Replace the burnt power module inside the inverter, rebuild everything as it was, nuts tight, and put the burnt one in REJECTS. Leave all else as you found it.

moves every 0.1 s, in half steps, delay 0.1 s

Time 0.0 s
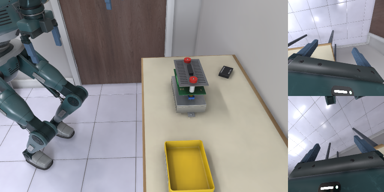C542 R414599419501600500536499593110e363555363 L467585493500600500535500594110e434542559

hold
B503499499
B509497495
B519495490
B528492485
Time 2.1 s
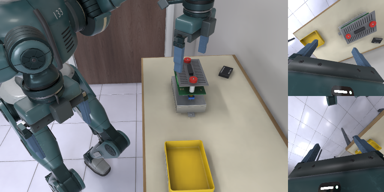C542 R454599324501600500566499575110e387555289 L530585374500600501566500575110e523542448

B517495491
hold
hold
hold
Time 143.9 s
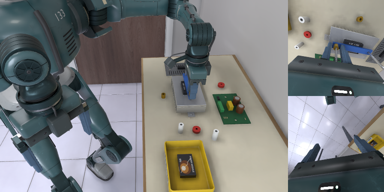C542 R455599319501600500567499574110e387553286 L536628392500600500498500600028e529579467

L500430500e504472493
L500400500e505464491
L484410510e503466497
L457452527
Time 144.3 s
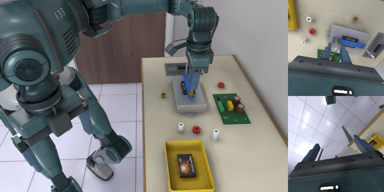C542 R455599319501600500567499574110e387553286 L536612392501600500498500600028e529573466

L437506542
L430554548
L432588545
L437606539
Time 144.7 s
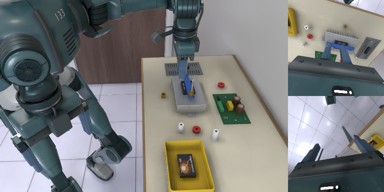C542 R455599319501600500567499574110e387553286 L523616401501600500498500600028e525575476

L452598531
L472578518
L485552509
L495524503
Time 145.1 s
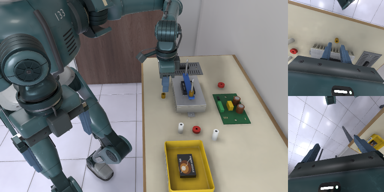C542 R455599319501600500567499574110e387553286 L514635407501600500498500600028e523579481

hold
hold
hold
hold
L501516498
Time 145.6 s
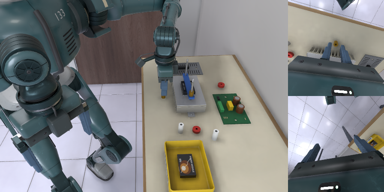C542 R455599319501600500567499574110e387553286 L513636407500600500498500600028e523579481

L500532500
L500532500
L500522500
hold
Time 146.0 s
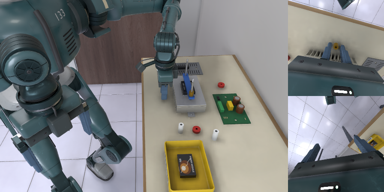C542 R455599319501600500567499574110e387553286 L514642407500600500498500600028e523581481

hold
hold
L500500500500500500481
hold
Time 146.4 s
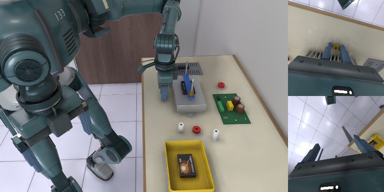C542 R455599319501600500567499574110e387553286 L514642407500600500498500600022e523581481

hold
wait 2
L500500500500500500494
L500496500
L500488500
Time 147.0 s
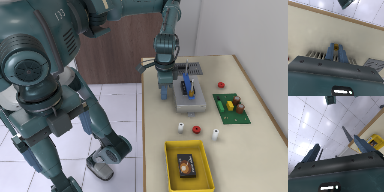C542 R455599319501600500567499574110e387553286 L514642407500600500498500600015e523581481

L500472500
L503452503
L509428508
L520408514
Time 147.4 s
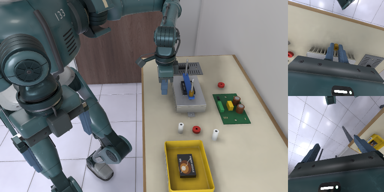C542 R455599319501600500567499574110e387553286 L515632407501600500498500600015e522578482

L534400522
L547404531
L560416541
L570430547
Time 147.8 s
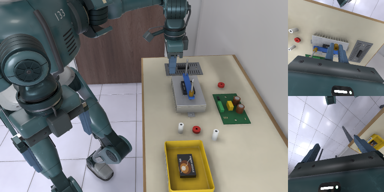C542 R455599319501600500567499574110e387553286 L524612414500600500498500600015e520573487

L567456544500500500500
L552490535
L532508521
L514510509
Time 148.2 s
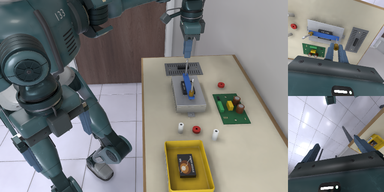C542 R455599319501600500567499574110e387553286 L535607421500600500498500600015e517572491

hold
hold
hold
L501508498
L501516498
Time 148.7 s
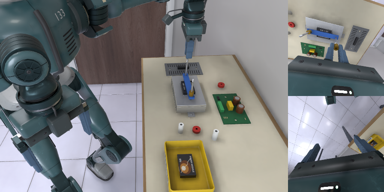C542 R455599319501600500567499574110e387553286 L536608421500600500498500600015e517572492

L500522500
L498522499
L498522499
L500518500
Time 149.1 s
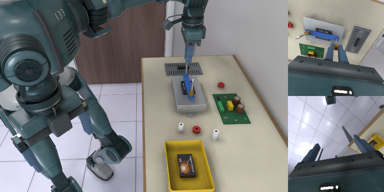C542 R455599319501600500567499574110e387553286 L536613421500600500498500600015e516572492

L500512500
hold
hold
L502506501
L504504501
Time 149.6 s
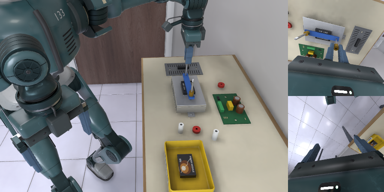C542 R455599319501600500567499574110e387553286 L536613421501600500498500600015e516572492

hold
hold
L500504500500500500500
L496504499
L494504501
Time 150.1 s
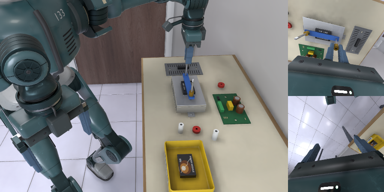C542 R455599319501600500567499574110e387553286 L536613421500600500498500600015e516572492

hold
L499500502
L502500504
hold
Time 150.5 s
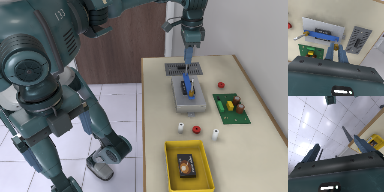C542 R455599319501600500567499574110e387553286 L536614421500600500499500600015e516572493

hold
L500500497
L499500494
hold
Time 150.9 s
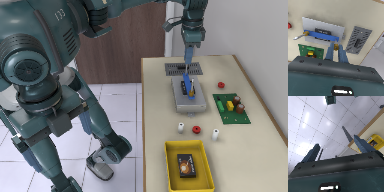C542 R455599319501600500567499574110e387553286 L536614421500600500498500600015e516573492

L501500496
L501502498
L500506500
hold
L500502500
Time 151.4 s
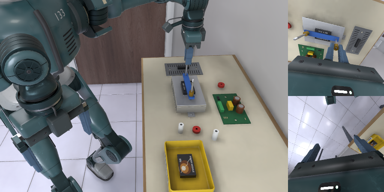C542 R455599319501600500567499574110e387553286 L536615421500600500498500600015e516573492

hold
hold
L500520500
L500540500
L500554500
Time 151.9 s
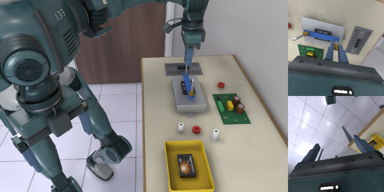C542 R455599319501600500567499574110e387553286 L536617421500600500498500600015e515573493

L500554500
L500542500
L500526500
L500512500
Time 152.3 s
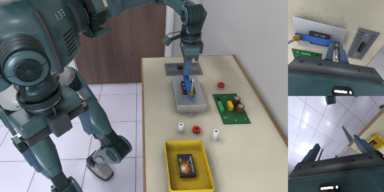C542 R455599319501600500567499574110e387553286 L536627421500600500499500600015e515574493

L500504500
hold
hold
hold
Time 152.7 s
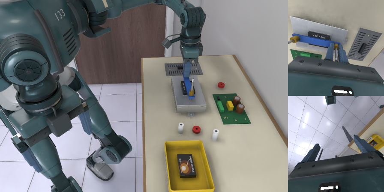C542 R455599319501600500567499574110e387553286 L536628421500600500499500600015e515574493

hold
L500502500500500500528
hold
hold
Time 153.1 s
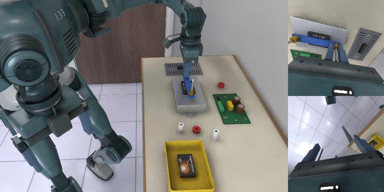C542 R455599319501600500567499574110e387553286 L536628421500600500499500600024e515574493

hold
hold
hold
L500486500
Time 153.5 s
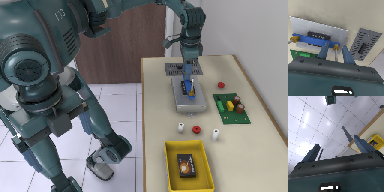C542 R455599319501600500567499574110e387553286 L536628421500600500499500600043e515574493

L500462500
L500430500
L500400500e508484491
Re502496501 L517408485e521486471
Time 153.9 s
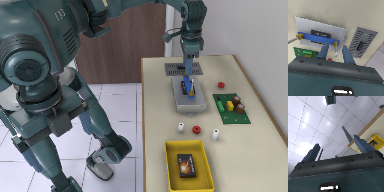C542 R455599319501600500567499574110e387553286 L536618421500600500498500600043e516572493

L544448461e539496449
L568494439e547506427
L579526428e546508419
L584544422
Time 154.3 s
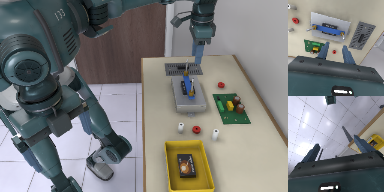C542 R455599319501600500567499574110e387553286 L546609412500600500498500600043e524572479

L583556423
L579568428
L576576433
L561576447
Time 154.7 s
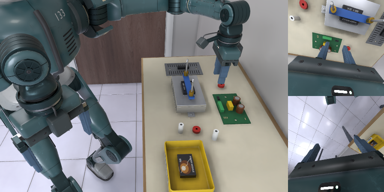C542 R455599319501600500567499574110e387553286 L563621396499600500498500600043e530577460

L539568465
L521548484
L508524496
L503506500
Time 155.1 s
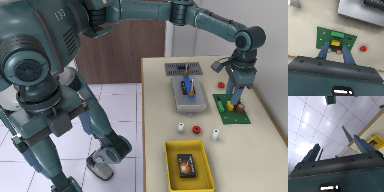C542 R455599319501600500567499574110e387553286 L570633390500600500498500600043e531581454

L500502500
hold
hold
L500522500
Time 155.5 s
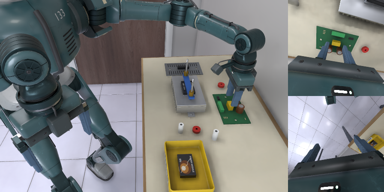C542 R455599319501600500567499574110e387553286 L570634390500600500499500600043e531581454

L500544500
L500544500
L500528500
L500514500
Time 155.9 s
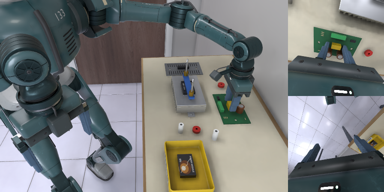C542 R455599319501600500567499574110e387553286 L570641390500600500499500600043e531584453

hold
hold
hold
L500500500500500500480
hold
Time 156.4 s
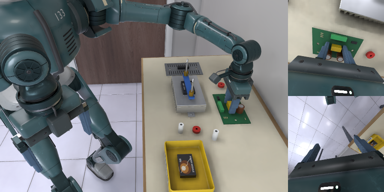C542 R455599319501600500567499574110e387553286 L570642390500600500499500600043e530584453

hold
hold
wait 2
L500496500500500500491
L500488500
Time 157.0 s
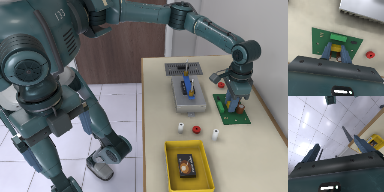C542 R455599319501600500567499574110e387553286 L570642390500600500499500600029e530584453

L499470502
L495448503e503476505
L485426509e503466515
L470410514
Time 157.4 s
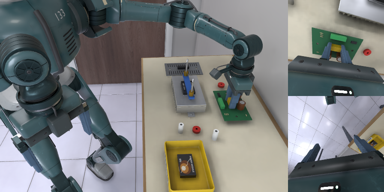C542 R455599319501600500567499574110e387553286 L570634390500600500498500600029e531580455

L454404522
L439406528
L428418534
L420430538
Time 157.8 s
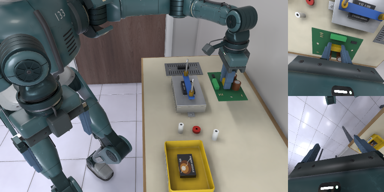C542 R455599319501600500567499574110e387553286 L559614395501600500498500600029e529574464

L412442542
L405458544
L416484540
L442516527
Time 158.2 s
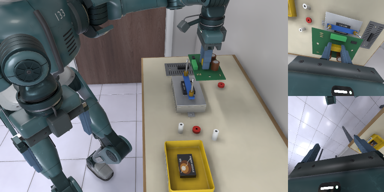C542 R455599319501600500567499574110e387553286 L540604404501600500498500600029e526572475

L469526513
L488516506
hold
hold
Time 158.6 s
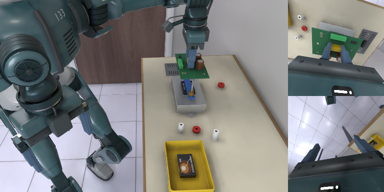C542 R455599319501600500567499574110e387553286 L534607407500600500498500600029e524573478

L501508498
L501516498e499498504
L500522500e498496506
L500522500
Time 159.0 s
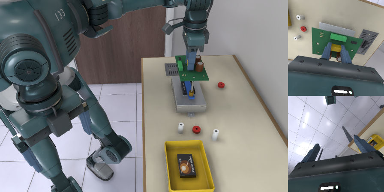C542 R455599319501600500567499574110e387553286 L535610407500600500498500600029e524572479

L500522500
L498520499
hold
hold
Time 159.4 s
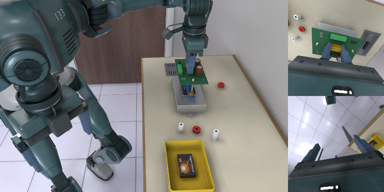C542 R455599319501600500567499574110e387553286 L535613407501600500498500600029e524573480

L500510500
hold
hold
L500506500
L503502500
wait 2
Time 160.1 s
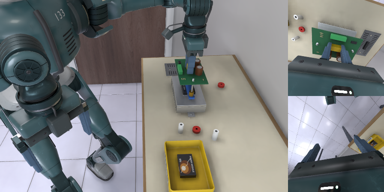C542 R455599319501600500567499574110e387553286 L535613407500600500498500600029e524573479

L500502500
L496502499
hold
L497502500
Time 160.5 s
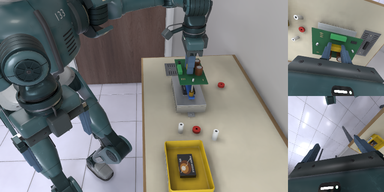C542 R455599319501600500567499574110e387553286 L534613407500600500498500600029e524573479

L500500503
L502500504
hold
hold
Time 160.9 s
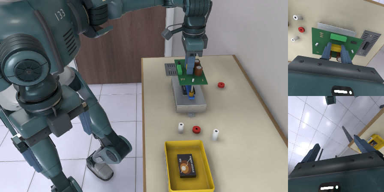C542 R455599319501600500567499574110e387553286 L534613407500600500499500600029e524573480

L501498498
L502498494
hold
L500500497
L498504499
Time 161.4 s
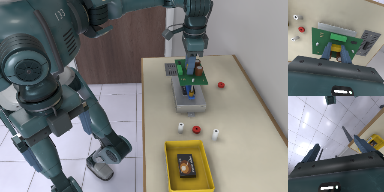C542 R455599319501600500567499574110e387553286 L534613407500600500498500600029e524573479

L499506502
hold
L500502500
hold
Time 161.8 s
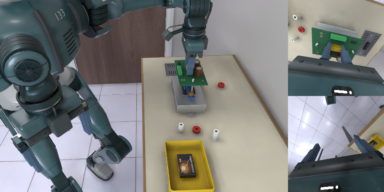C542 R455599319501600500567499574110e387553286 L534614407500600500498500600029e524573480

hold
L500526500
L500550500
L500550500
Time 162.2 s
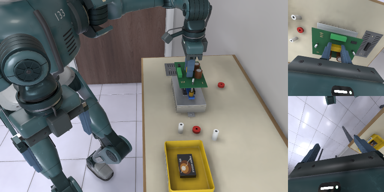C542 R455599319501600500567499574110e387553286 L534619407500600500499500600029e523575480

L500532500
L500514500
L502504501
hold
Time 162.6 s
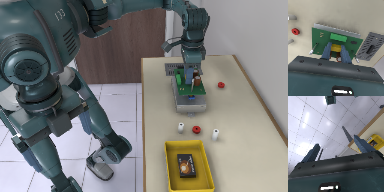C542 R455599319501600500567499574110e387553286 L534623407500600500499500600029e523576481

hold
L500502500500500500512
hold
L500502500
hold
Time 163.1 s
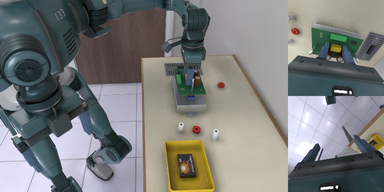C542 R455599319501600500567499574110e387553286 L534624407500600500499500600041e523576481

L500490500
L500470500
L500446500
L500422500
